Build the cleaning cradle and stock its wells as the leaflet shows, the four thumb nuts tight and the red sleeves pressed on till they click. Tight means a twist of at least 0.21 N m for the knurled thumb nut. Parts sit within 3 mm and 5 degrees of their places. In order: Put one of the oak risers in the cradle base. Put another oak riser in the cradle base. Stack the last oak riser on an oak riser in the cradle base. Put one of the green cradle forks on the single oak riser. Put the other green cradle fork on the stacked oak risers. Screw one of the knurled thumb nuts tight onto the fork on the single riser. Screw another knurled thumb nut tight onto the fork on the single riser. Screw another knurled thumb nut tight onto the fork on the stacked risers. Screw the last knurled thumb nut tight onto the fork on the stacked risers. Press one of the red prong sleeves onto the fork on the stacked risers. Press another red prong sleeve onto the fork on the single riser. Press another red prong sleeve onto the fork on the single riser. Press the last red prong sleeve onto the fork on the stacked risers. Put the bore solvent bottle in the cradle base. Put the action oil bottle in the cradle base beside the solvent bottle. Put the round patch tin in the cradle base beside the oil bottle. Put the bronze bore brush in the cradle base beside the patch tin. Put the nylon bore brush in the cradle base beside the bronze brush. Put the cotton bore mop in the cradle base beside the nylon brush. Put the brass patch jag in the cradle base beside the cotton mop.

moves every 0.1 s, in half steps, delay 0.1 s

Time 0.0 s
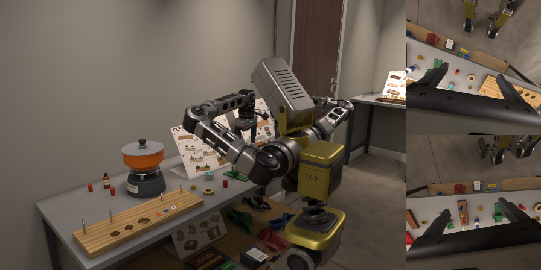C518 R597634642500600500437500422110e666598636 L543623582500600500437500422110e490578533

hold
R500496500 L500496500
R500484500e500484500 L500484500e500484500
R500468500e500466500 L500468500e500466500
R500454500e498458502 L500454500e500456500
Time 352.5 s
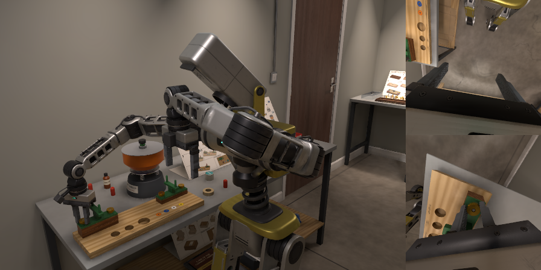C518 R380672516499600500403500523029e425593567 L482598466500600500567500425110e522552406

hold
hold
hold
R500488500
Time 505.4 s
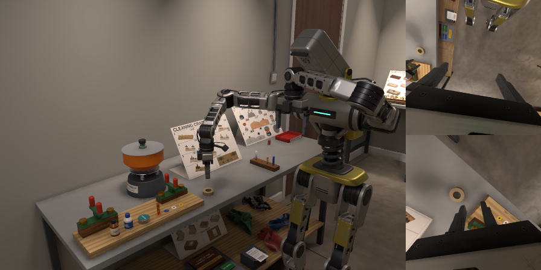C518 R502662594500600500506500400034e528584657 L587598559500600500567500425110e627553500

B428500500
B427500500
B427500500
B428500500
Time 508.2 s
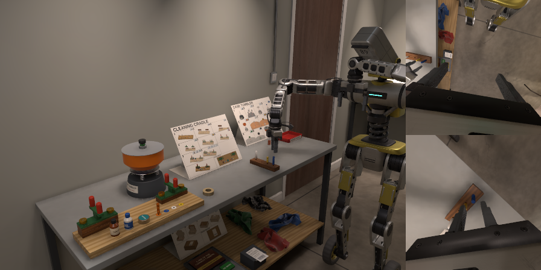C518 R593666673501600500511500401034e620586735 L680598642500600500567500425110e719553582

hold
R500502500
hold
hold
R498520502500500502500
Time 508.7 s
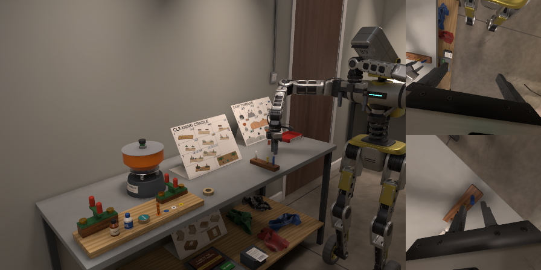C518 R593667673500600500511500401034e619586735 L680598642500600500567500425110e720553583

R499538504
R499544504
R498538500
R500530500
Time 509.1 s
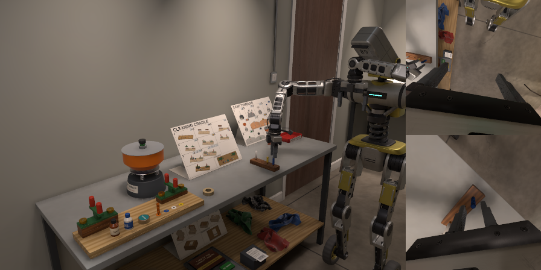C518 R593675674500600500511500401034e619589733 L680598642500600500567500425110e720553583

R500520500
R500508500
R500502500
R500500500500500500466
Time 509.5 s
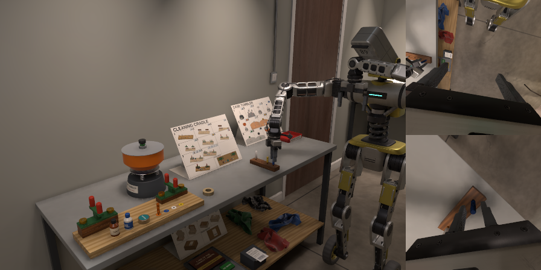C518 R593679674500600500511500401034e619590732 L680598642500600500567500425110e720553583

hold
hold
hold
hold
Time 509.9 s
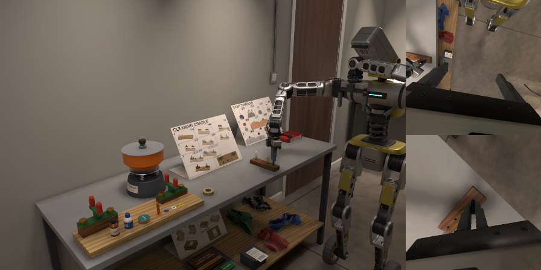C518 R593679674500600500511500401011e619590732 L680598642500600500567500425110e720553583

hold
R500480500
R500458500
R500440502500502500500e502472516
R501432504500504500500
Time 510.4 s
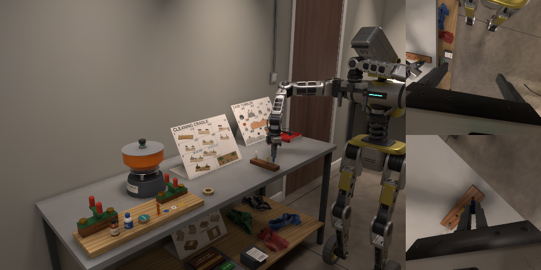C518 R593673674499600500511500401011e619589734 L680598642500600500567500425110e719553582

R499438504500506500500
R497454508500508500500
R495476509500510500500
R497492508500508500500
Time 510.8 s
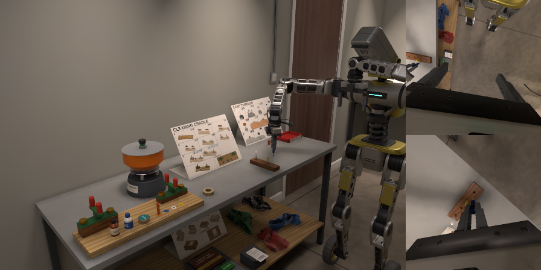C518 R592660676499600500504500400011e621584739 L680598642500600500567500425110e719553582

hold
R500498500
hold
hold
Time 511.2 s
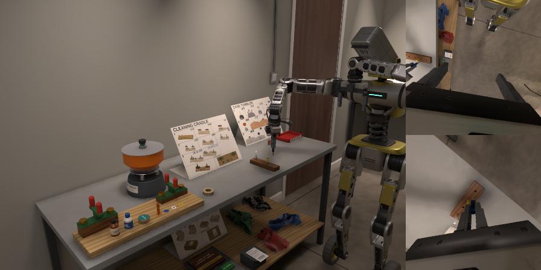C518 R592660676499600500503500400011e621584739 L680598642500600500567500425110e719553582

hold
B503500500
B508500500
B515500500
B521500500
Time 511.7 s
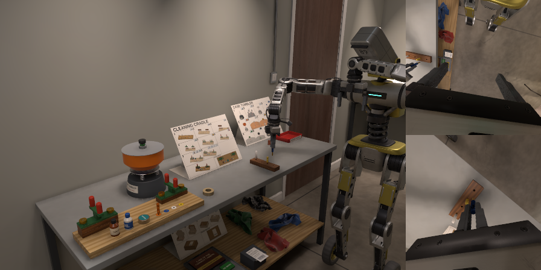C518 R591660675499600500503500400011e620584738 L678598641500600500567500425110e718553582

B528500500
B533500500
B539500500
B544500500
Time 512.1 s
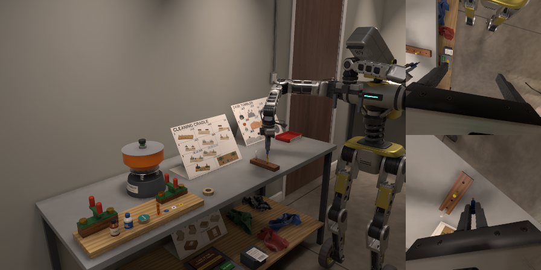C518 R581660666499600500503500400011e611584730 L669598632500600500567500425110e710553574

B548500500
B553500500
B557500500
B561500500
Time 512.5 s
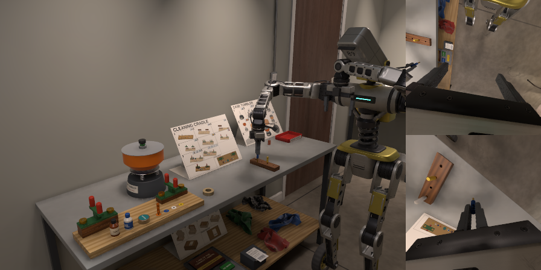C518 R565660651499600500503500400011e596584717 L652598618500600500567500425110e694553560

B564500500
B567500500
B569500500
B570500500
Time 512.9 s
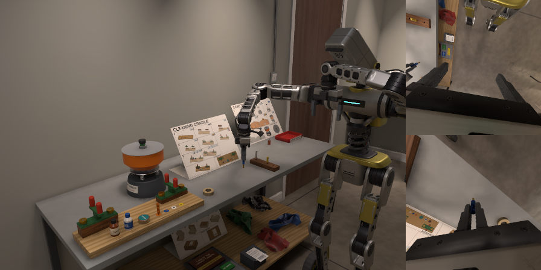C518 R543660632499600500503500400011e575584698 L631598598500600500567500425110e673553541

B571500500
B572500500
B573500500
B573500500
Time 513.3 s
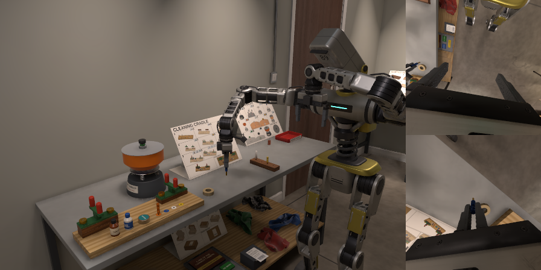C518 R520660611499600500503500400011e551584677 L607598577500600500567500425110e650553520

B572500500
B570500500
B567500501
B565500501
